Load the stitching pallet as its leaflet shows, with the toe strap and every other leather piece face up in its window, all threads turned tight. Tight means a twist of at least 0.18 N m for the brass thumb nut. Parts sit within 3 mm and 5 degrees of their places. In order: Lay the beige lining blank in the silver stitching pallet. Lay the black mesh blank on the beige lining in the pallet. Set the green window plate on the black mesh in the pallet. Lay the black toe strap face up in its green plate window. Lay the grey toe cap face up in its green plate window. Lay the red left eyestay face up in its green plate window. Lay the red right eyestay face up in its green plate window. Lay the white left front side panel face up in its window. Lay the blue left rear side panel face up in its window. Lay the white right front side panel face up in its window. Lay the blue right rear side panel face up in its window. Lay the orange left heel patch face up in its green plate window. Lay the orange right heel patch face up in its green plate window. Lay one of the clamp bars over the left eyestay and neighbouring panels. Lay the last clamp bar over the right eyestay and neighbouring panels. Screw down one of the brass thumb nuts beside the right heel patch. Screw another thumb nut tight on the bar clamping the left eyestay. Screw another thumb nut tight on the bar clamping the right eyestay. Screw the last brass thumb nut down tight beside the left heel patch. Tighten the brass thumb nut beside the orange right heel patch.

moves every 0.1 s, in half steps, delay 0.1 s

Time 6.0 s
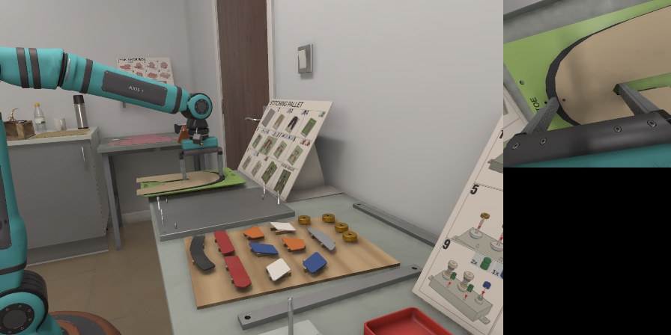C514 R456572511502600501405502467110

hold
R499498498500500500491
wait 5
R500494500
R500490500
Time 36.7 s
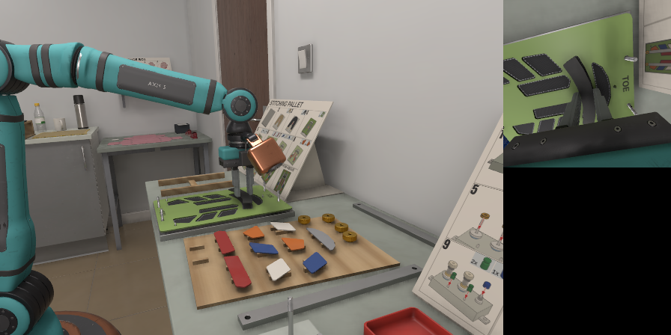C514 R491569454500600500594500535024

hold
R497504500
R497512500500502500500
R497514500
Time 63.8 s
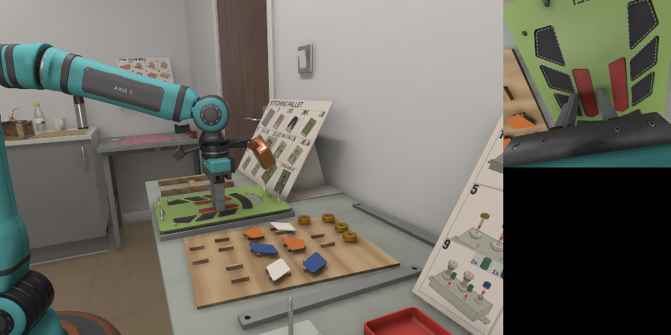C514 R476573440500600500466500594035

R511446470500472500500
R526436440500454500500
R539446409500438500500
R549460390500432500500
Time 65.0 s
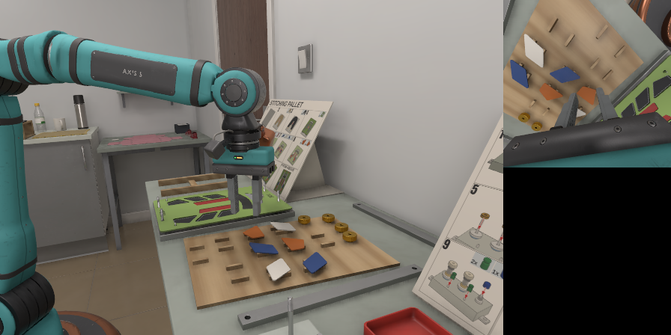C514 R495561397500600500404500529035

R552516377499430498500
R550526387497434500500
R535534417497448500500
R522536448497464500500
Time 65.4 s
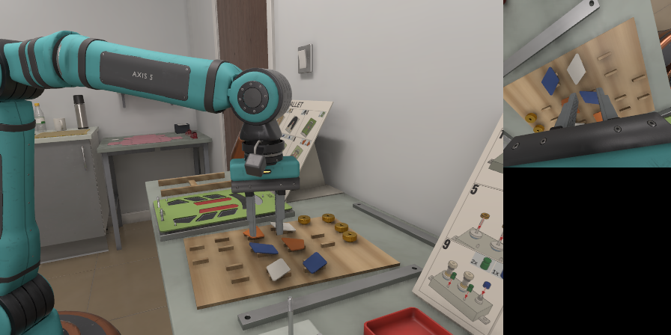C514 R504563377500600500401500490035

R507526476499480498500
R501512492
R499502498500496500500
hold
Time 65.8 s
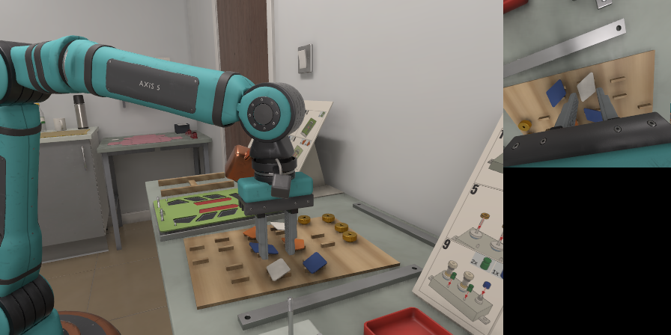C514 R507568370500600500404500473035

hold
hold
R497498500500500500513
hold
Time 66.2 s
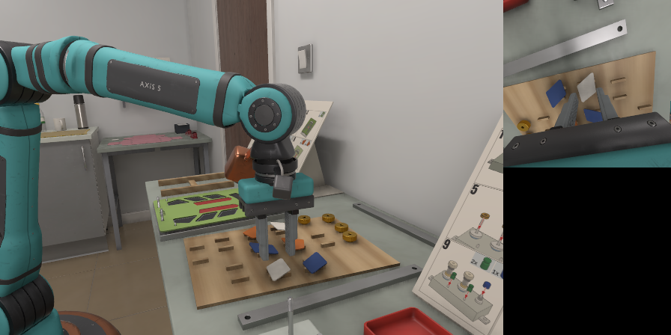C514 R507569370500600500404500473035

hold
hold
R498504501
R497516500
R497524500
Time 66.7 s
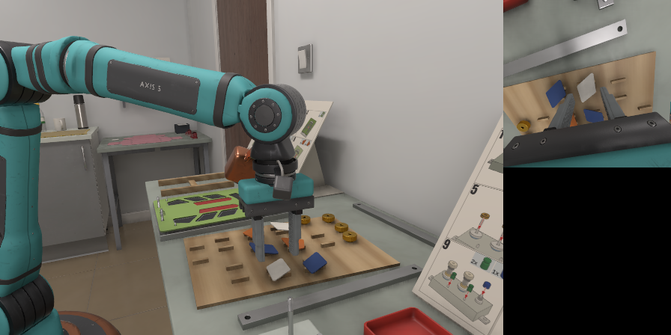C514 R507569370500600500404500473048

R497528500
R497522500
R498514501
R498506501
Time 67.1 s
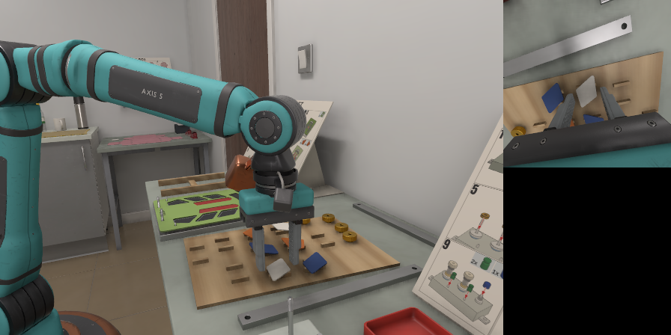C514 R507573370500600500404500473048

hold
hold
R497498500
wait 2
R497496500500500500485
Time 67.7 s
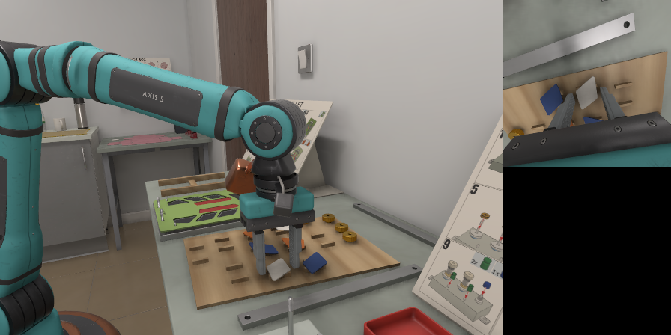C514 R507575370500600500404500473048

hold
hold
hold
hold
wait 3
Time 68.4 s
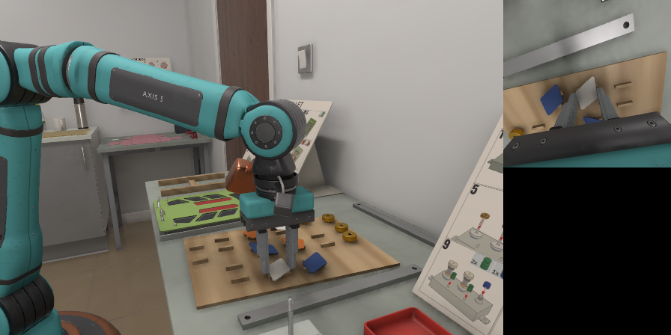C514 R507575370500600500404500473036

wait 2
R498492501
R495482504499504498500
R489452522499516498500
R480426545499532498500
R468424578500546500500
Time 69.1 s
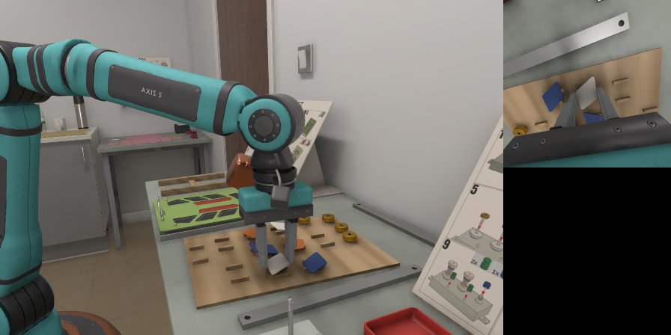C514 R507571372500600500403500477036

R457440605500554500500
R448464623500556500500
R446478632500556500500
R443490635502558499500
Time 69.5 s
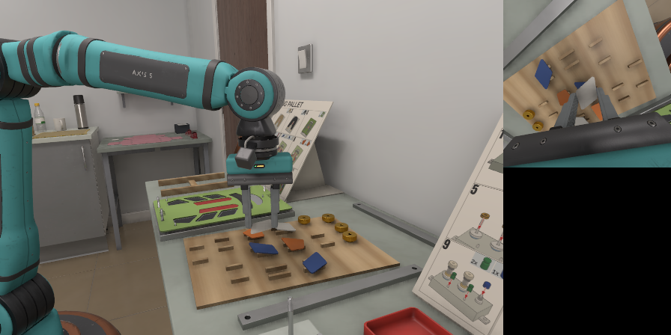C514 R500562389500600499400500507036

R444494637502558499500
R444496637502558499500
R444498637502556499500
R444498637503556500500
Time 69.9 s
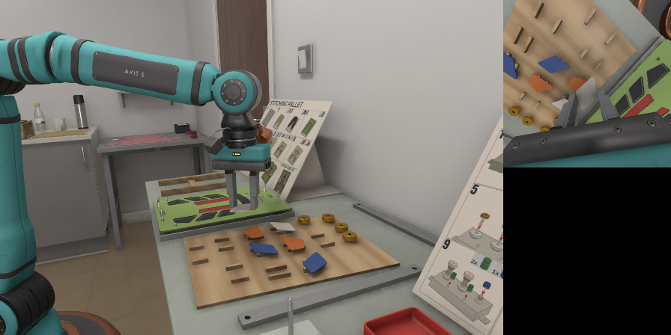C514 R492561411500600499408500539036

R444498637503556500500
R444498637503558500500
R444498637502558499500
R444500637502558499500
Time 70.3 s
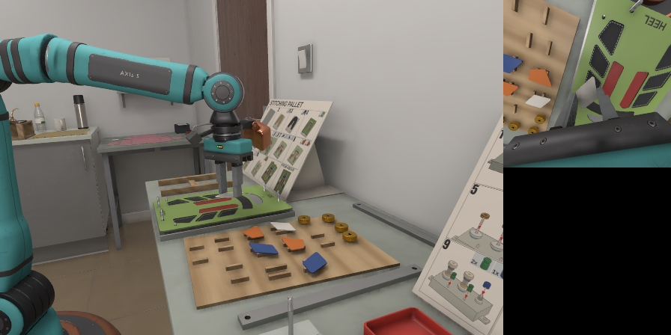C514 R483561433500600499425500566036

R444506637502556499500
R446518632502556499500
R450530622501554502500
R463538590503544500500
